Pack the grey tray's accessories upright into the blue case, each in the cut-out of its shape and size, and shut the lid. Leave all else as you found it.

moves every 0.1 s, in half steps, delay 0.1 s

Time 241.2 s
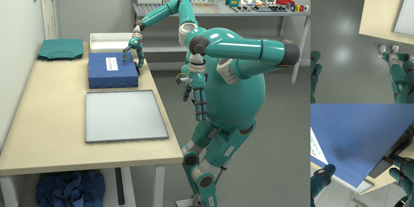C528 R479695735487575435581546536103t500440646i512560648m488562647e553620790 L543661537500600500471500596126t500575645i512426647m488426647e618606536

R512468523t500490500
R504452524t500497500e528500498
R498438526504502496500e522496497
R490430527515512487500e508482493
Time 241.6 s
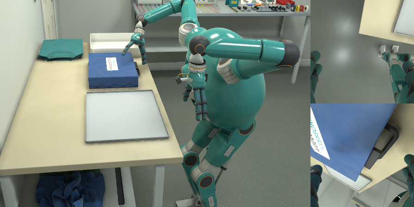C528 R481688740486575435581546536126t500425646i512574646m488574646e558619790 L543661537500600500471500596126t500575645i512426647m488426647e618606536

R484428527533522478500e487466489
R480432525544528473500e469462486
R478438524546528475500e455470487
R478444524545526479500
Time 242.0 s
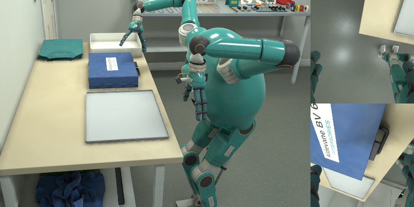C528 R478674747490588454591527532126t500424646i512574646m488574647e556613788 L543661537500600500471500596126t500575645i512426647m488426647e618606536

R477448522541522483500
R481456519537518487500
R485464515531514490500
R487468513526510492500
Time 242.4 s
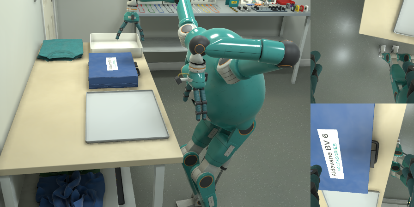C528 R473662753497599488598505520126t500424646i512574646m488574647e543610785 L543661537500600500471500596126t500575645i512426647m488426647e618606536

R489474513518506495500
R493482511510504497500
R494488506
R498492504
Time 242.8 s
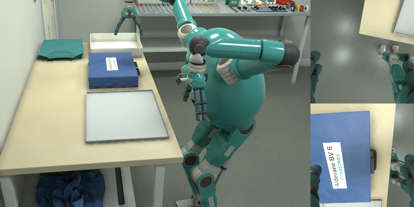C528 R471656755500600500599500515126t500424646i512574646m488574647e538611785 L543661537500600500471500596126t500575645i512426647m488426647e618606536

hold
hold
hold
hold
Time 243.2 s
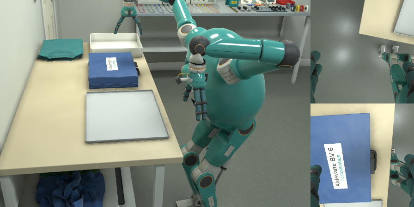C528 R471656756500600500599500515126t500424646i512574646m488574647e538611785 L543661537500600500471500596126t500575645i512426647m488426647e618606536

hold
hold
hold
hold
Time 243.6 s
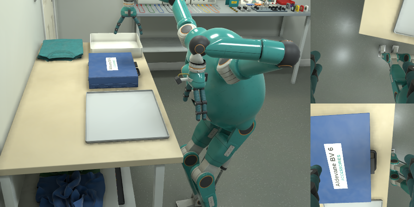C528 R471656756500600500599500515126t500424646i512574646m488574647e538611785 L543661537500600500471500596126t500575645i512426647m488426647e618606536

hold
hold
hold
hold
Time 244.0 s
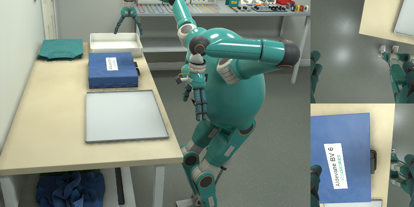C528 R471656756500600500599500515126t500424646i512574646m488574647e538611785 L543661537500600500471500596126t500575645i512426647m488426647e618606536

done
